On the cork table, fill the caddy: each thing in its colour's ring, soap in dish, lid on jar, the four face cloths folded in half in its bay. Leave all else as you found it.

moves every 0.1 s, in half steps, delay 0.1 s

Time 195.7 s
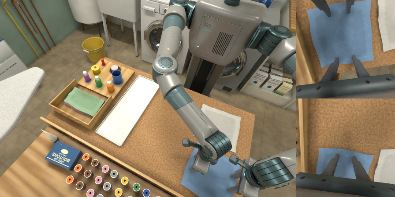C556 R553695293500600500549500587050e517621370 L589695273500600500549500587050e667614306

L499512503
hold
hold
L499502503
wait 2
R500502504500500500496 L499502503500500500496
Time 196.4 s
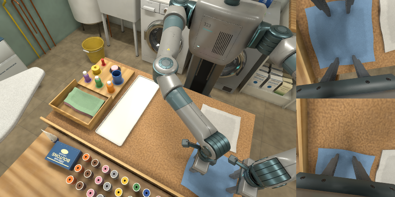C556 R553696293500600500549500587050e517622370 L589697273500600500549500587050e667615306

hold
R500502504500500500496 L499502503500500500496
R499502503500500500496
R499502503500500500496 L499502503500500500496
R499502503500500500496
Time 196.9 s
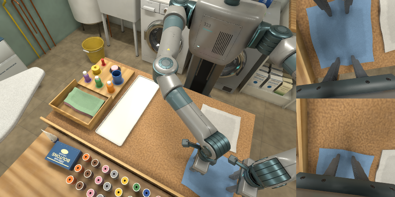C556 R553697293500600500549500587043e517623371 L589697273500600500549500587043e667615306

R499502503500500500496 L499502503500500500496
R500502504500500500496
R500502504500500500496 L499502503500500500496
R500502504500500500496
R499502503500500500496 L499502503500500500496
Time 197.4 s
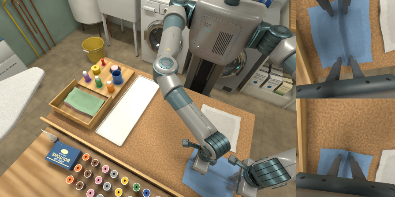C556 R553697293500600500549500587033e517623370 L589697273500600500549500587031e667615306

R499502503500500500496
R498502504500500500496 L499502503500500500496
R498502504500500500496
R498502504500500500496 L499502503500500500496
R498502504500500500496
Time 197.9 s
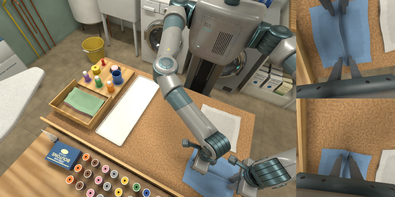C556 R553697293500600500549500587024e517623370 L589697273500600500549500587024e667615306

R499502503500500500496 L499502503500500500496
R500502504500500500496
R500502504500500500496 L499502503500500500496
R500502504500500500496
R499502503500500500496 L499502503500500500497
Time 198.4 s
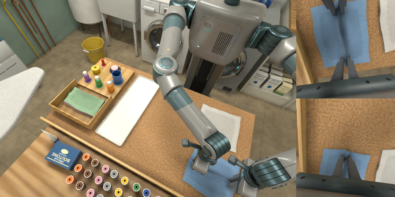C556 R553697293500600500549500587015e517622370 L589697273500600500549500587013e667616306

R499502503500500500496
L499502503500500500497
R498502504500500500497
L499502503500500500497
hold
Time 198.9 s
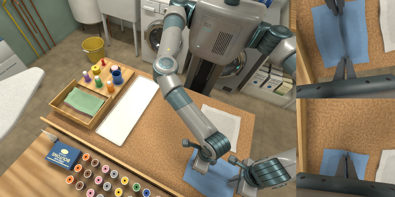C556 R553697293500600500549500587006e517622370 L589697273500600500548500587007e667616306

hold
R498502504500500500497
hold
L501502502500500500506
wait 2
R499502503500500500506
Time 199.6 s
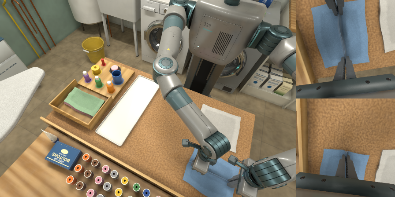C556 R553697293500600500549500587004e517623371 L589697273500600500548500587005e667616306

hold
hold
R498494504 L499494503
R498484504 L499484503
R498464504 L499464503
R500446504 L499444503
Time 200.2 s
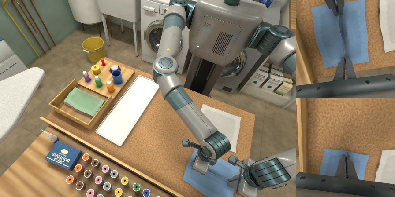C556 R553696293500600500549500587005e517622371 L589696273500600500548500587005e667615306

R500424504 L500424504
R500414504 L500414504
R498408505 L501408502e498458501
R499406503 L500404500
R500404504 L501404502
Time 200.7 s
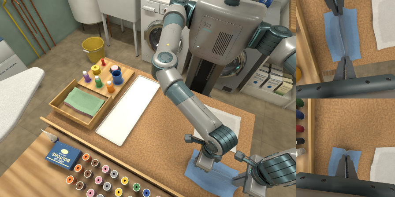C556 R553683293500600499549501587005e516615370 L589683273499600500548500587005e668610306

R498404504 L500404504
R495408507 L494408506
R489414509 L489412509
R480422514 L482422513497500499500
R470430517498500501500 L471430518496500500500
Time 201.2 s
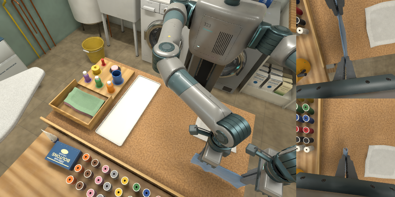C556 R553665293500600500549501587005e516604371 L589665273499600500548500587005e667602306

R455440526497500502500 L456440525495500503500e466470496
R438448533495500503500 L438448533495500503500e457470497
R418460542493498504500 L418460542493500504500e444474495
R402472551491498505500 L402470551491500505500e430476494
R389478556490498506500 L390478558490498506500
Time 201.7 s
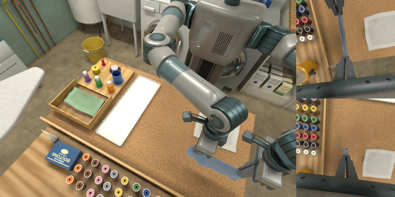C556 R544654298498600497548504587005e505598375 L580654278498600497548503587005e661596306

R384482559490498506500 L385484560490498506500
R380484561490500506500 L383486561488498507500
R380486561490500506500 L383486561488498507500
R380488561490500506500 L383486561488500507500e403484504
R380488561490498506500 L381486562488500507500e397482508
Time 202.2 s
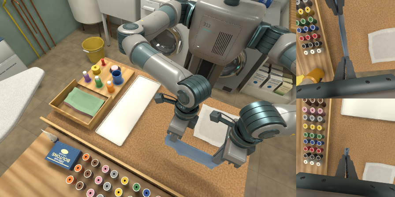C556 R522651308494599489547512587005e482596387 L558651288495599490547511588005e645592305

R380486561490498506500 L381484562488500507500e397480512
R382486560490498506500 L383484561488498507500
R386486558490498506500 L388486559490498506500
R395488555492498507500 L395488555491498508500
R407488548494500506500 L407490548492500507500
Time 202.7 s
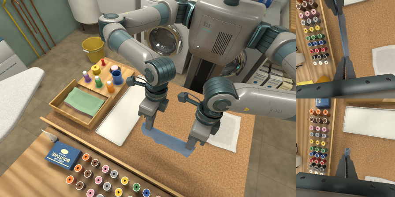C556 R498648319491598482546520587005e463596404 L535648300491598482546520587005e626588307

R423490539494500506500 L424490541492500507500
R445492529 L445492529493500504500
R463494521 L463494521
R479494512497500502500 L480496514
hold
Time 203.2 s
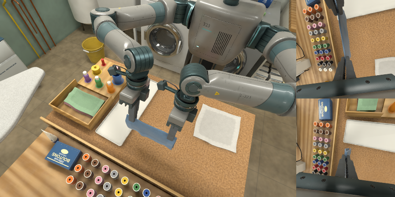C556 R484647326488597478545525586005e454596416 L520647307489597478545525586005e612587311

hold
R501498502
L503498501498500501500
hold
hold
hold
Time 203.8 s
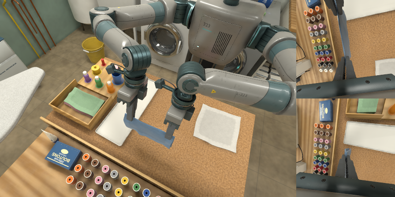C556 R482647327488597477545526586005e453596417 L519647308488597477545526586005e611587311

hold
hold
B500499500
B500491500
L501498502 B500477500
B500462500
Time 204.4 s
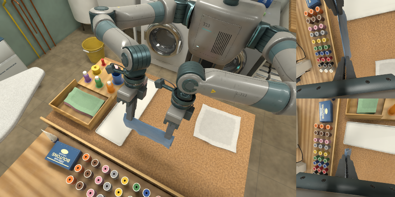C556 R481647327487597477545526586005e452596418 L518647308487597477545526586005e610587312

B500450500
B500443499
B500443500
B500450500
B500461500
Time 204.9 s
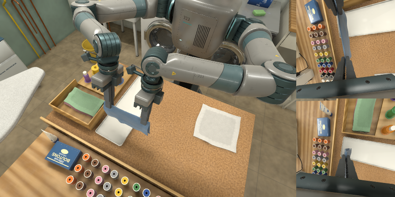C556 R457647343488597477545526586005e431596431 L494647324488597477545526585005e589587325

B500476499
hold
hold
hold
hold
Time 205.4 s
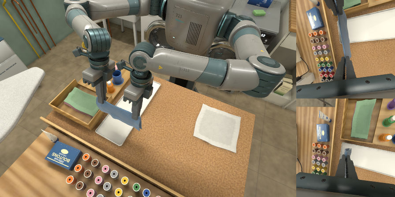C556 R451647346488597477545526586005e422596437 L488647327488597477545526586005e580587331

hold
hold
hold
hold
hold
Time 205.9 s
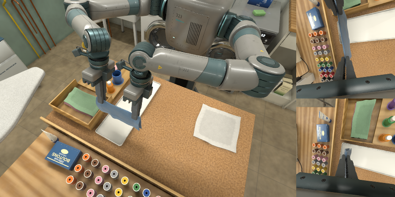C556 R450647347488597477545526586005e421596437 L487647328488597477545526585005e579587331

hold
hold
hold
hold
hold
R496498505 L496498505
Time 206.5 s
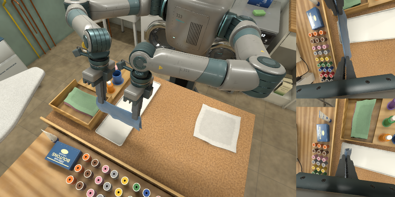C556 R451647347488597477545526586005e421596437 L487647328488597477545526585005e579587331

R486498508 L486498508
R471498514498500501500 L471498514498500501500
R458498519497500502500 L458498519497500502500
R440498527 L441498526
R425498533495500503500 L426498532495500503500
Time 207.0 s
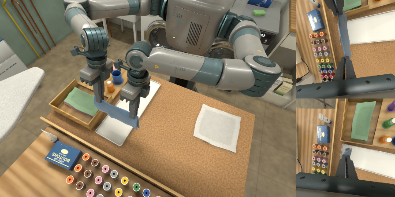C556 R447647348488596477545526585005e420597440 L484647329488597477545526585005e576587332

R410498540495500503500 L410498540495500503500
R398498544495500503500 L398498544493500504500e402498551
R390496546495500503500 L391496548493500504500
R387496548495500503500 L389496547491500505500
R387496548493500504500 L387496548
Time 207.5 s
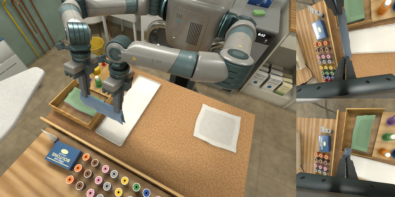C556 R430647355486596474544530585005e413599452 L466647336487596474545529585005e559587340

R387498548494500506500 L387498548494500506500
R387498548494500506500 L387498548494500506500
R387498548494500506500 L387498548492500507500
R387498548493500504500 L389498547491500505500e397512606
R393498547493500504500 L393500547491500505500
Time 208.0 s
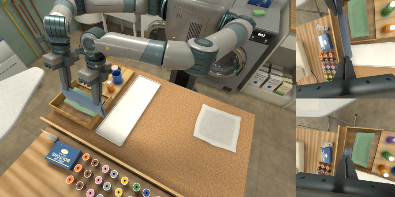C556 R407647364484594470543534584005e408602467 L444647345485594471544533584005e539589355

R408508541 L410508540
R428518531496500505500 L430518530494500506500
R454536519 L454536519496500505500
R472550511e495522516 L474552510
R488564507 L487564505
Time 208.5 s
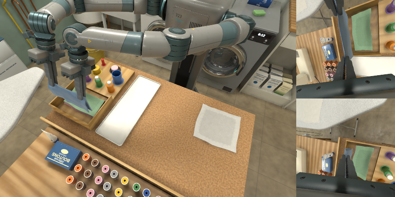C556 R389650371483593467543537582005e405605477 L426650352483593467543537582005e523592373

R496570505 L498570504
R504566507500500500500 L503568505500500500500
R506560510502500499500 L509560511502500499500
R512548516503500498500 L512550516503500498500
R516544523505500497500 L516542523505500497500
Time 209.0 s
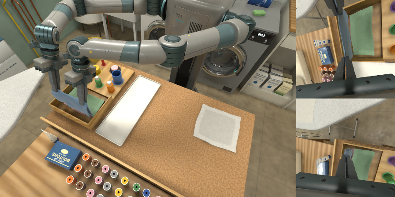C556 R388663373482593467542537583005e404610479 L424663353483593467543537582005e522600373

R517538527507500496500 L518540529507500496500
R519536530509500495500 L519538530509500495500e500522500
R520536532509500495500 L520536532509500495500e500518500
R519536533509500495500 L520536532510500494500
R519534533509500495500 L520534532509500495500
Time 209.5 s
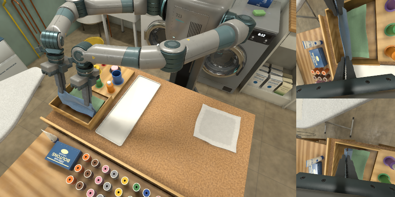C556 R390671377485595471543532584005e404613482 L427671358485595471544532584005e522604371

R518532531509500495500 L520532532511500496500
R519530530510500494500 L520528532510500497500
R519528530510500494500 L520528532510500497500
R519528530509500495500 L520528532509500495500
R518526531509500495500 L519528530509500495500
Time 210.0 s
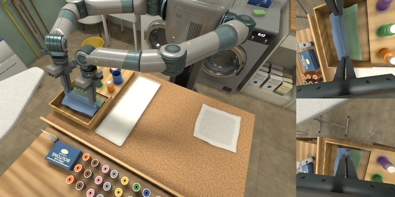C556 R393678383488597477545526586005e404615484 L430678364488597477545526586005e523607370

R518524531 L519526530507500496500
R517522530505500497500 L518522529505500497500
R516522528 L517522527
R517520525 L517520525
R515516522 L515518522
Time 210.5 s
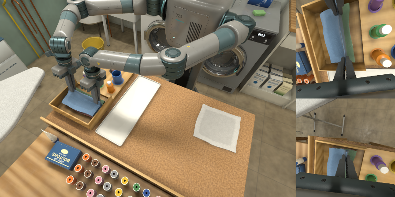C556 R396683389490598481545521587005e404617487 L433683370490598481545521587005e524611368

R513512518 L513514518
R510508513 L510508513
hold
hold
hold
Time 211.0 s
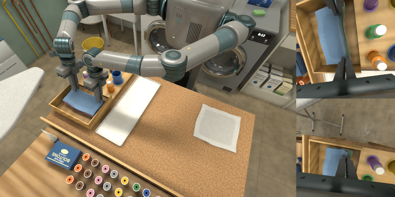C556 R398686392491598481545521587005e403618490 L435686373490598481545521587005e524612367

hold
R503498501501500502515 L503498501500500500515
hold
hold
R503496501500500500500
hold
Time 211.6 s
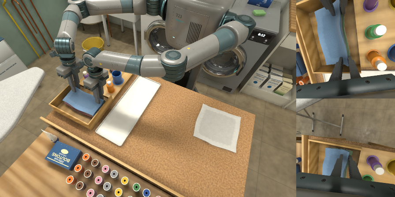C556 R398686392490598482545521587020e403618490 L435686373490598481545521587020e524612368

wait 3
R506494506 L507494508
R510490513e499500503 L511490515e500490500
R511484519e499488514 L514482520
R512476521 L514476520
R510458517 L512458516
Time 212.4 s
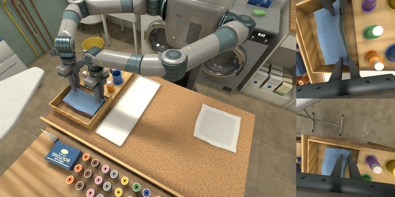C556 R399685394490598482545521587020e403618491 L435685375490598481545521587020e525611367

R509440511 L509442511
R507424505 L506424506
R504416502 L505418502
R504426502 L505426502
R503442501 L504442500
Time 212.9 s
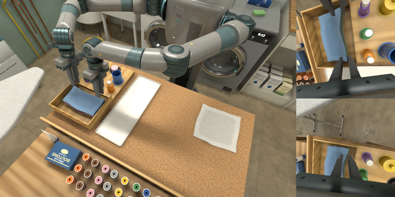C556 R400675396490598481545521587020e403613494 L436675377490598481545521587020e525605367

R503464501 L503464501
hold
hold
hold
hold
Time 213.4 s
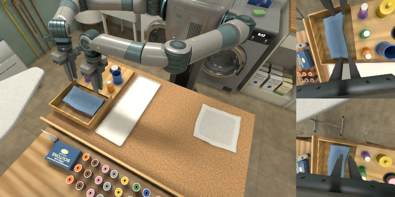C556 R400667396490598482545521587020e403610493 L436667377490598481545521587020e526601367

R513496495500500500530 L515498494500500500530
R527496487 L529498486e518492478
R553496472502500499500 L553496472502500499500e540494452
R579496460 L577496461e558492433
R601496447503500498500 L601496447504500500500e579498412
R615496440 L616496441506500499500e594498406
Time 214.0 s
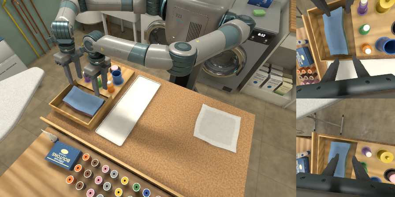C556 R406667393491598482545520587050e403610489 L442667374491598482545521587050e531599361

R623494437503500498500 L625496436e605496406
R627494435503500498500 L628496434505500497500
R628494434503500498500 L628496434504500495500
R628494434503500498500e531488384 L628494434504500495500
R629496436505500497500 L630496438504500495500
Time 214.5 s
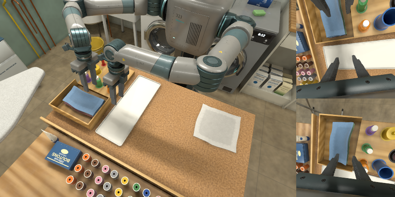C556 R429667381492598484546518587050e406609471 L465667361491598484546518587050e551598343

R631498440 L631496440505500497500
R632498446503498498500 L634498445505498497500e624500444
R634500452503498498500 L635500451505498497500
R635500458503498498500 L637502457504498495500
R638502463505500497500 L638504463
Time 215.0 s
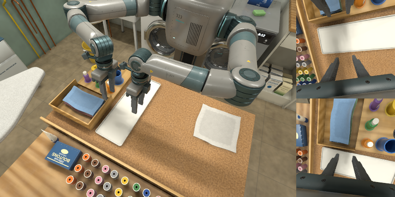C556 R454667369493599487545515588050e414607449 L490667350492599487545515588050e576598330

R640504467 L639504470504498495500
R641506473503498498500 L642506475505498497500
R641506478503498498500 L642506479505498497500
R641508482505498497500 L644508483505498497500e636512489
R641508482504498495500 L643508486505498497500e639508497
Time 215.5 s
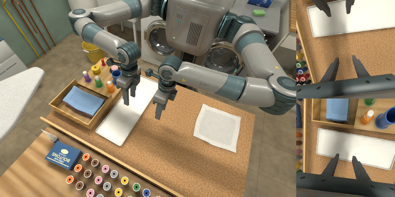C556 R480668362494599490545511589050e425607430 L517668343494599490545512589050e602600324

R641508482 L643508486504498495500
R641508482502498496500 L642508487504498495500
R641506482503498498500 L641506485504498495500
R640506483503498498500 L641506485505498497500
R640506483503498498500 L642508484505498497500
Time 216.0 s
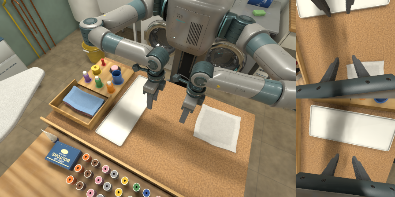C556 R508670358496600493544508589050e442607412 L545670340496600493544509589050e630602325

R640508483503498498500 L643508486505498497500
R640508483502498496500 L642508487504498495500e642516553
R640508483504498495500 L642508487504498495500e638512562
R640508483 L639506486504498495500
R641508485503498498500 L639506486505498497500
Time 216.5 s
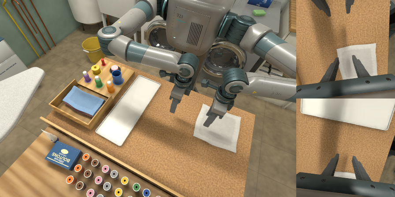C556 R535671354497600496543505590050e463608399 L573672336497600496543505590050e659606334

R641508485503496498500 L639506486
R638510484 L639510486505498497500
R631512483502498496500 L633512487
R608522487 L610522491
R582532490501498497500 L583532492502498496500
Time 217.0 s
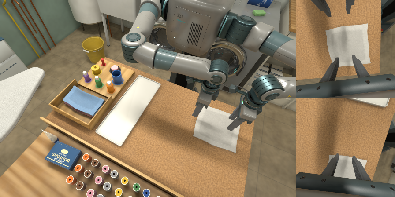C556 R562673351498600499542501591050e487609390 L600674333498600499542501591050e684610351

R553544496 L555544496
R533552497 L533552497
R518562499499500498500 L519562501
R508568502 L508568502
R504570502 L504570502
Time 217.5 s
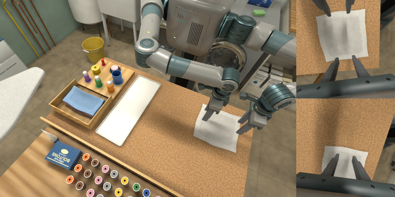C556 R574682349499600500541500591050e498615388 L611682332500600501541500591050e692613359

R502566503 L501564502
R501552502 L499550503
R499538503 L499536503
R499524503 L499526503
R499518503 L499520503
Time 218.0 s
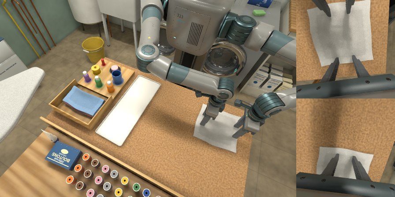C556 R575694349500600500541500591050e499622388 L612694332500600501541499591050e691615358

R499512503
hold
hold
hold
R499502503500500500496 L499502503500500500496
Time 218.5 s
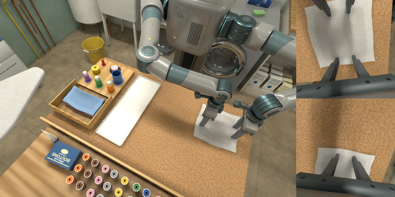C556 R574697349500600500541500591050e499623388 L612697332500600500541500591050e691615358

hold
R499502503500500500496 L499502503500500500496
hold
R499502503500500500496 L499502503500500500496
hold
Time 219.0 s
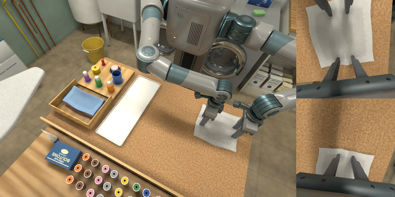C556 R574697349500600500541500591039e499623388 L612697332500600500541500591039e691615358

R498502501500500500496 L499502503500500500496
hold
R498502501500500500496 L499502503500500500496
hold
R499502503500500500496 L499502503500500500496
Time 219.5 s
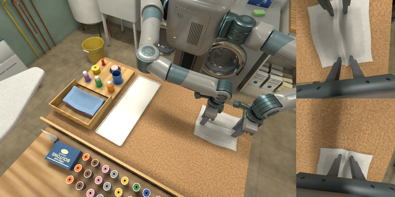C556 R574697349500600500541500591032e499623388 L612697332500600500541500591032e691615358

hold
R499502503500500500496 L499502503500500500496
hold
R499502503500500500496 L499502503500500500496
hold
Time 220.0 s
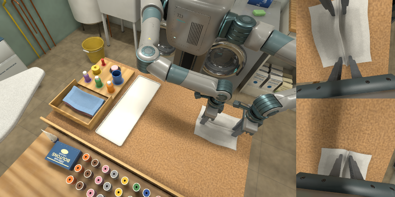C556 R574697349500600500541500591021e499623388 L612697332500600500541500591021e691615358

R498502501500500500496 L501502502500500500496
hold
R498502501500500500496 L501502502500500500496
hold
R499502503500500500496 L499502503500500500496
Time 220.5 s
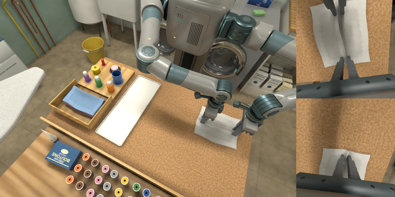C556 R574697349500600500541500591013e499623388 L612697332500600500541500591014e691615358

hold
R499502503500500500497 L499502503500500500497
hold
L501502502500500500497
hold
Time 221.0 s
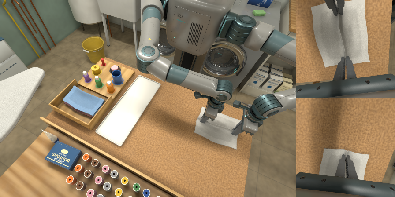C556 R574697349500600500541500591006e499623388 L612697332500600500541500591004e691615358

R499502503500500500497
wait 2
R498494501 L498494501500500500506
R497484502 L498486501
R496466500498500501506 L497468499
R494448501 L496450500
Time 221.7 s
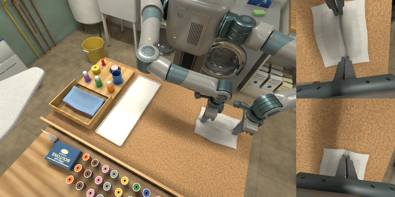C556 R574696349500600500541500591005e499623388 L612696332500600500541500591005e691615358

R494430501 L494430501498500501500
R491418500498500501500 L491416500
R491410500 L491408500497500499500
R492406498498500501500 L493406499
R490406499 L492406498497500499500
